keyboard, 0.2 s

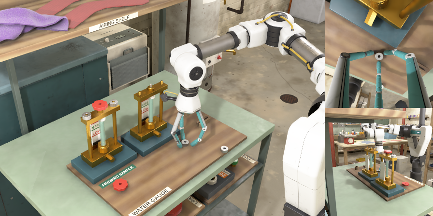R 98 865 1068, 0 100 0, 71 0 70, 36, tips 0 -25 199, 21 12 199, -21 12 199. Base. Camera 889, 1 56 83, 100 -2 0

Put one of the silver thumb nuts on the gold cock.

> x13 thumb 0 7 0 index -7 -4 0 middle 8 -4 0
